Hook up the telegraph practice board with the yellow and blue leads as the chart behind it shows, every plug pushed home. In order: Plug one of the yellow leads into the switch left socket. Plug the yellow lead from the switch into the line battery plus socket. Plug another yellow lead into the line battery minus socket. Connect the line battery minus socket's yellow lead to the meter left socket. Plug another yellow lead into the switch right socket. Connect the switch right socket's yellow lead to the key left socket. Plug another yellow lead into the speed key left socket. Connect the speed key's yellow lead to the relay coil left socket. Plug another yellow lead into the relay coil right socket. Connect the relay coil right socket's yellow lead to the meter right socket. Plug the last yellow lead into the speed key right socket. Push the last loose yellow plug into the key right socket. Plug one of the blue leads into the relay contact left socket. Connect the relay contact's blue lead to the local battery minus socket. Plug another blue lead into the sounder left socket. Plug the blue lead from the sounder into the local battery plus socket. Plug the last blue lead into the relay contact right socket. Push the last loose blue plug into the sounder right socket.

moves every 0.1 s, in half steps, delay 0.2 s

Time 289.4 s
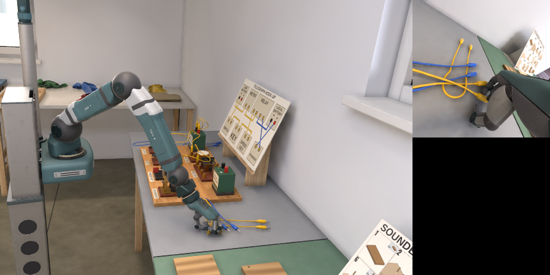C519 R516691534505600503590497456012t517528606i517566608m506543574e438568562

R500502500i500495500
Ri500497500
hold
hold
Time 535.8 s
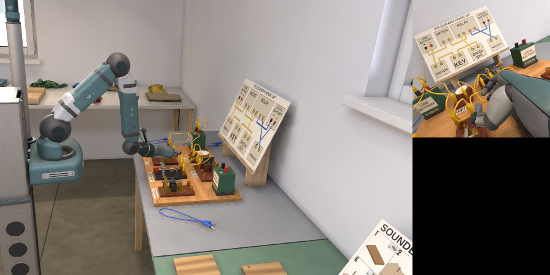C519 R473666660530542586594500467012t517528606i517566608m506544574e418560617

R507516521490494503500t501503500i501497499m501500500
R507516521490494503500t501508498i501493497m500500498
R507516521489494504500t500499501i500499501m500500501
R510514522490494503500t500497501i499503502
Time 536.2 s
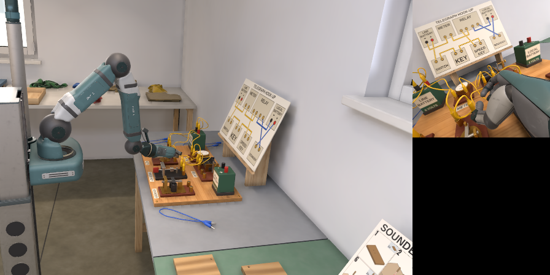C519 R474669663527547584595500470005t518533605i519561606m506544573e418561618

R508512523492494502500m500500502
R508510523
R505506518498496501500
R501504511
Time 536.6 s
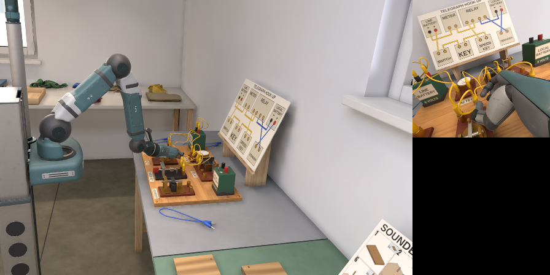C519 R476673668522554582597500474006t518532606i518562607m506544574e418562620

hold
hold
hold
Rt500504500i501495500
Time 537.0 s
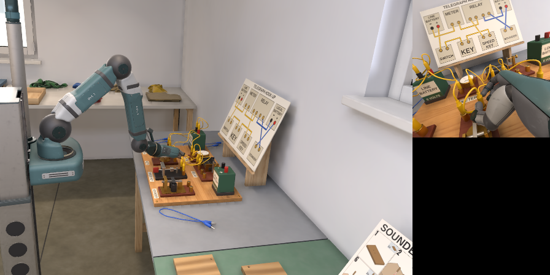C519 R476674671520554581597500476007t518531606i518563608m506544574e419563621

hold
Ri501495500
Rt500498500i500495500
R503500501t500500499i500498499
Rt501509496i502492495m500500498
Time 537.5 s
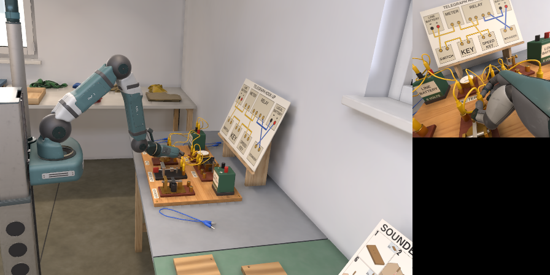C519 R476674671520554581597500476002t518534606i519558608m506544574e419563621

R500500500t502516492i503487491m500500497
Rt502518490i503485490m500500497
Rt502519489i503483489m500500497
Rt502515492i503486492m500500497
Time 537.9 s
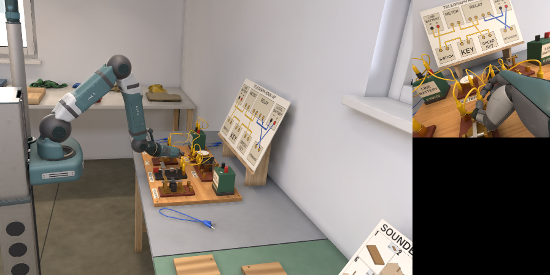C519 R476674671520554581597500476002t518534606i519557607m506544572e419563621

Rt501511494i502490494m500500497
Rt501508496i502492496m500500497
Rm500500497
R500498500m500500497
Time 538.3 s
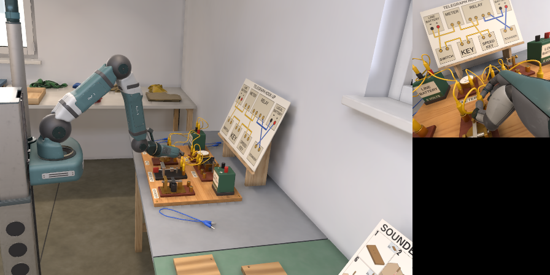C519 R476674671520554581597500476001t518534606i518557608m506544568e419563621

R500494500
R500490500t500510495i500491495m500501497
R500486500t501512494i501489494
R500482500t502513492i502488492
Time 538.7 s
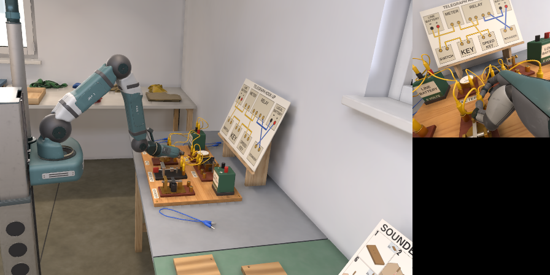C519 R476673671520555581597500476001t518534606i520557608m506544565e418562621

R500480500t503515491i503486490
R501478497t504517489i502485489
R499476498t504519489i503484489
R499472498
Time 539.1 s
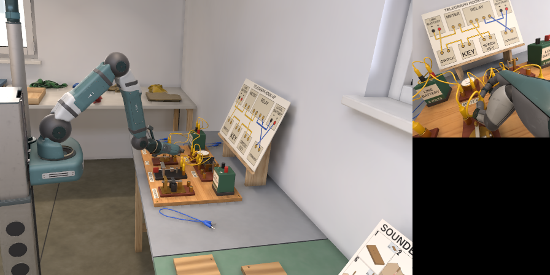C519 R477670671520554582597500476001t516534606i519556608m506545563e417560620

R499474498t503514492i503487491
R500478500t502510495i502491494m500501499
R500484500t502507497i502493496
R500492500
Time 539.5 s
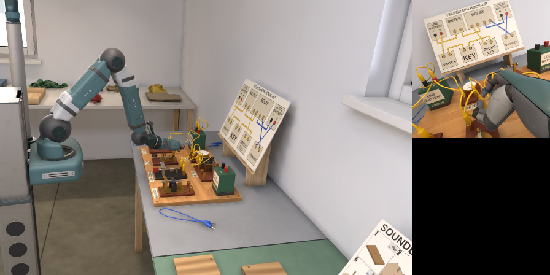C519 R477664671520554581597500476000t518535606i519556608m506545563e413556617

R500496500t501508496
hold
hold
hold
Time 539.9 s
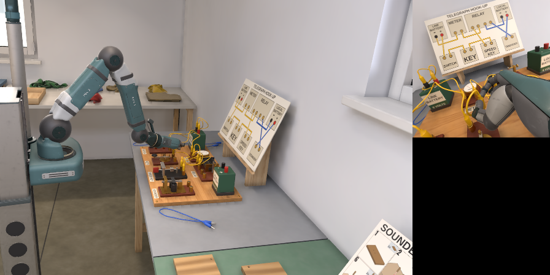C519 R477663671520554581597500476001t518535606i520557608m506546562e412554616

R499508494
R495514487500502500500
R496516484
R496516484500502500500
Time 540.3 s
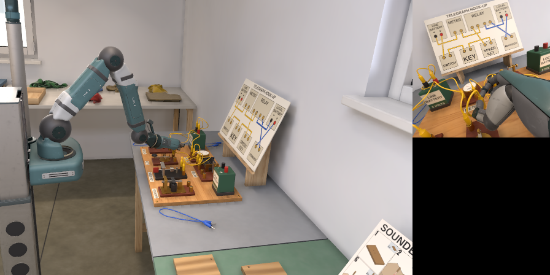C519 R476664670521554581597500475001t518535606i520557608m506546562e412555616

R496518489
R495520491
R494520494
R495520498
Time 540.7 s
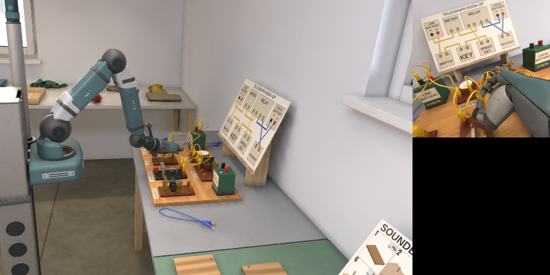C519 R475667667522554581597500474001t518535606i520557608m506546562e414557617

R495514507500498500500
R495506516500496500500
R493502520500496500500
R494500522500496500500
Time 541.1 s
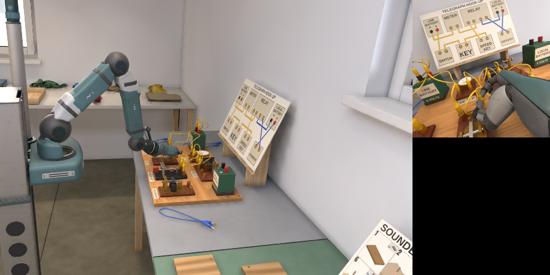C519 R474671668521554581597500475001t518535606i520557608m506546562e417560619

R495500521500496500500
R495500521500496500500
R497498515
R499498510500498500500t502508496i500492495m500499501
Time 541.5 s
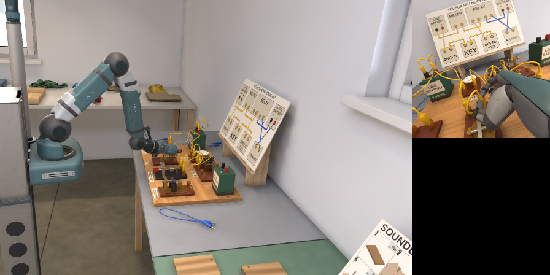C519 R473671672518554582598500478001t518535606i520557608m506546562e416560621

hold
hold
hold
R501484497
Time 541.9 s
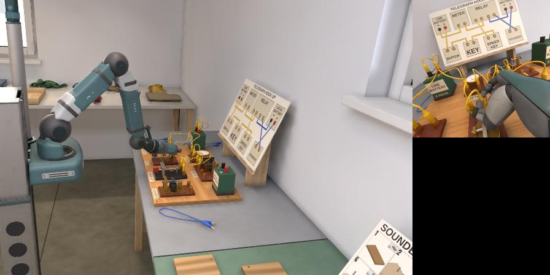C519 R472671674517554582598500479001t518535606i519556608m506545563e416560621

R501466497
R503458496
R503458496
R503460494500502500500
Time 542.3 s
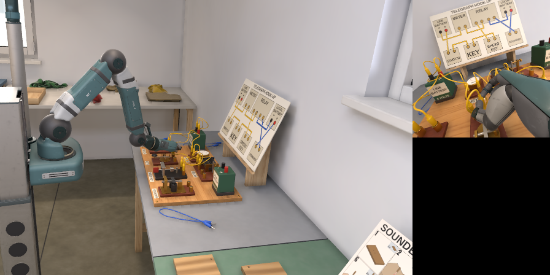C519 R473666674518554582598500479001t518535606i519556608m506545563e413558620

R503464489
R505474479500504500500
R506484469500506500500
R507494462500508500500
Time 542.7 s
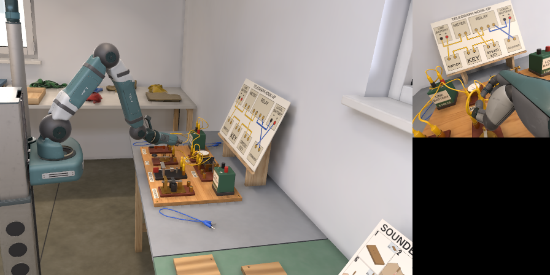C519 R473658672519555582597500478001t518535606i519556608m506545563e408551615

R508500459500508500500
R507506462500508500500
R506514465500508500500
R504526477
